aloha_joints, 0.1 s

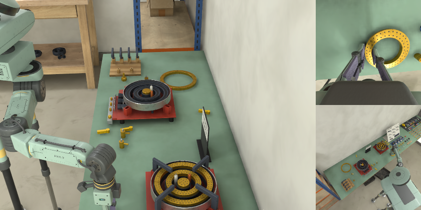R joints 75 96 -86 62 93 -96 -18, 695 -447 22, 0 0 -100, 10 -100 0, 18. Torso joints 617. Base. Camera 1027 -1223 1005, -17 81 -56, 98 19 -1
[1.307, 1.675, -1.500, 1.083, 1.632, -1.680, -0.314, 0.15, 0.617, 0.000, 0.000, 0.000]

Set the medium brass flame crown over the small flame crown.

[1.306, 1.679, -1.497, 1.082, 1.633, -1.685, -0.315, 0.00, 0.617, 0.000, 0.000, 0.000]
